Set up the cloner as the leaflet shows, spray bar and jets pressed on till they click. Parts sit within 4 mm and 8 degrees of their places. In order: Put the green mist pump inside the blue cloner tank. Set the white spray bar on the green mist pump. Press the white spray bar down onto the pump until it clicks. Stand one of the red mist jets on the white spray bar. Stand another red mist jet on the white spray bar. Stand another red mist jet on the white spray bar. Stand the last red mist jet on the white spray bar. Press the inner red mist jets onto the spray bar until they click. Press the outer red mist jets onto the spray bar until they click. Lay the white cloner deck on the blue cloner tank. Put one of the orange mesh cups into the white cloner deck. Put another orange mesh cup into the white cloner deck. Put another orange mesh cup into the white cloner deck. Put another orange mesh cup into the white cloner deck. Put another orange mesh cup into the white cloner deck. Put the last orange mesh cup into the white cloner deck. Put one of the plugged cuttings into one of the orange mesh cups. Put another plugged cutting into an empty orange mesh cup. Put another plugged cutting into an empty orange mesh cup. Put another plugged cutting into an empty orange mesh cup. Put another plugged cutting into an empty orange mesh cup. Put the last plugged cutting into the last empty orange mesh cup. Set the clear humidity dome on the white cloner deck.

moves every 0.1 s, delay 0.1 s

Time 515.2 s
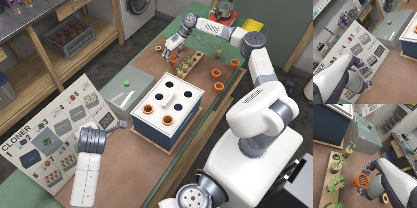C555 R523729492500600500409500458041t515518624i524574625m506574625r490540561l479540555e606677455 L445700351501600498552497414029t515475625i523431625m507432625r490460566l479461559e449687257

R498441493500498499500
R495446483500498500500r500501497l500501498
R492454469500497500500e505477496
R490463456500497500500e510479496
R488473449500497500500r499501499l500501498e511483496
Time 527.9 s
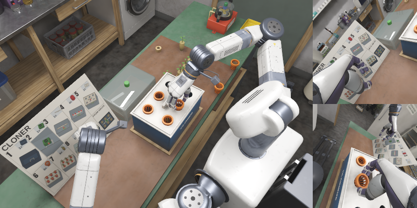C555 R523707398500600500418500443041t515518624i523574625m506574625r490542556l478541551e614660452 L445700351501600498552497414029t515475625i523431625m507432625r490460566l479461559e449686256

R500507500
hold
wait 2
R500500500t500504500i500498500m500498500
Rt501500500i500499500m500499500
Rt500498500i500502500m500502500
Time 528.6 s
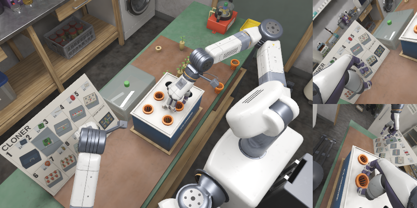C555 R523709398500600500418500443042t515517625i524574625m506574625r490542556l478541551e614661452 L445700351501600498552497414029t515475625i523431625m507432625r490460566l479461559e449686256

Rt500496500i500504500m500504500
Rt500492500i500509500m500510500r500499502l500499502
Rt500494500r501497503l501498503
Rt500497500r500499506l501499505
Rr500500504
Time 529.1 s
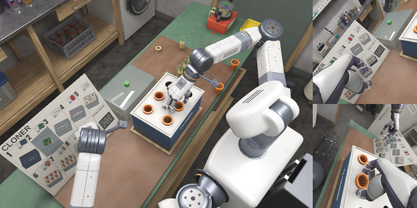C555 R523709398500600500418500443058t515510625i524583625m506583625r490540559l479539554e614661452 L445700351501600498552497414029t515475625i523431625m507432625r490460566l479461559e449686256

R500489500r500499503l500500502e502493498
R500470500r500500502l500500502e501485495
R504456504500501500500r500500502e508483494
R511453512500503500500r500500502l500500502
R522467523500505500500r500500502l500500502
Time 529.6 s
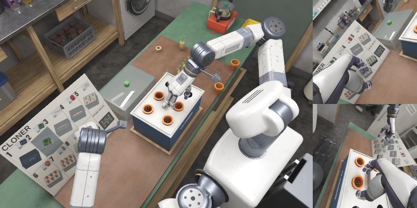C555 R524697399500600500417500444059t515510625i524583625m506584625r490540564l478539558e617656450 L445700351501600498552497414029t515475625i523431625m507432625r490460566l479461559e449687257

R532489535500507500500
R538507542500509500500
R540516544500510500500e555528490
R539517542500509499500e552527487
R539518542500509499500e549526483
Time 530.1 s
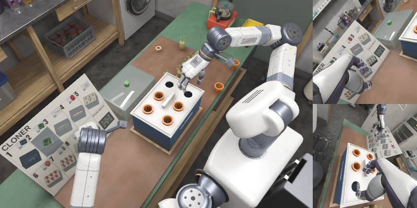C555 R540695416500600500411500455059t515510625i524583625m506584625r490540566l478539559e641667447 L445700351501600498552497414029t515475625i523431625m507432625r490460566l479461559e449687257

R539518542500509499500
R539517542500509500500
R539517543500509500500
R539517543501509500500
R538517542501509499500
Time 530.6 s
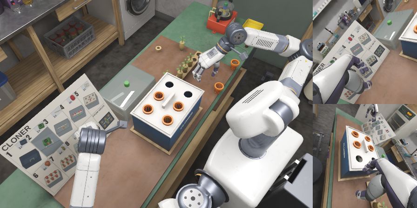C555 R559704437499600499405499469059t515510625i524583625m506584625r490540566l478539559e661679436 L445700351501600498552497414029t515475625i523431625m507432625r490460566l479461559e449686256

R539518542501509499500
R539518543500509499500
R539518543500509500500
R539517543500509500500e514512483
R539517542501509500500e512512485
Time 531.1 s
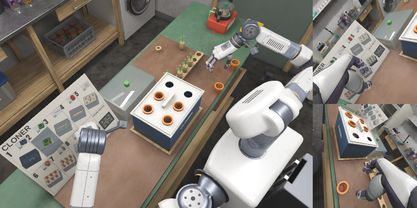C555 R578712457500600499401500484059t515510625i524583625m506584625r490540566l478539559e671686426 L445700351501600498552497414029t515475625i523431625m507432625r490460566l479461559e449687256

R539517542501509500500e509510488
R539517542500509499500
R539518543500510499500
R538517543501510499500
R537520540501509500500
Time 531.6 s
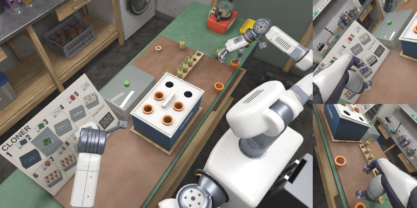C555 R598721478500600499400500500059t515510625i524583625m506584625r490540566l478539559e674689422 L445700351501600498552497414029t515475625i523431625m507432625r490460566l479461559e449686256

R533525536501507500500
R524524526500505500500
R512514513500503499500
hold
hold
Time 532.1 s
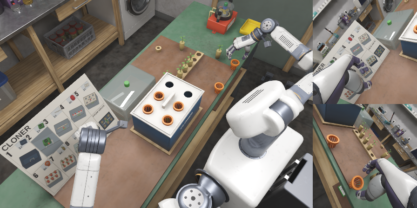C555 R610730491500600499400500509059t515510625i524583625m506584625r490540566l478539559e674688422 L445700351501600498552497414029t515475625i523431625m507432625r490460566l479461559e449686256

hold
R500500500
hold
R500506500
R500516498
